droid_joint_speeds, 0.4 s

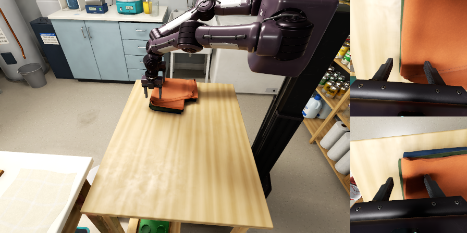R joints 85 6 -129 41 -58 24 34, 627 -155 862, 0 0 -100, -98 -18 0, 68. L joints 84 -8 -128 40 -60 23 67, 593 23 863, 0 1 -100, -98 -18 0, 68. Torso joints 809. Base. Camera 258 837 1505, 18 -71 -68, -97 -25 1

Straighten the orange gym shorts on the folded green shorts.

[0.01, -0.07, -0.04, -0.14, -0.03, 0.10, -0.04, 0.39, 0.02, -0.04, -0.03, -0.10, -0.03, 0.08, -0.05, 0.38, 0.000, 0.000, 0.000, 0.000]
